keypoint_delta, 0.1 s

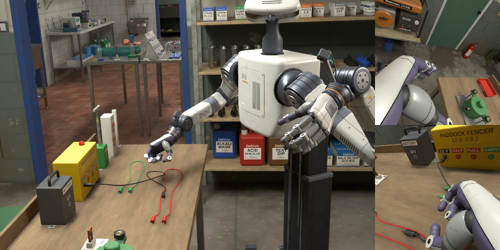R -140 685 1762, 6 63 -77, -100 3 -6, 13, tips 17 27 106, 18 66 108, 6 44 74, -10 41 66, -22 39 59. L 218 356 1099, -84 52 13, 8 -11 99, 96, tips 15 12 123, 21 -106 124, 4 -106 125, -13 -107 122, -28 -104 102. Base. Camera 782, -1 29 96, 100 4 0

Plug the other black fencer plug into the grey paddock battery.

R508524505507496500498495497t500499500i500500500m500500499r500500500l500500500 L499500500500500499500500499 B500500500
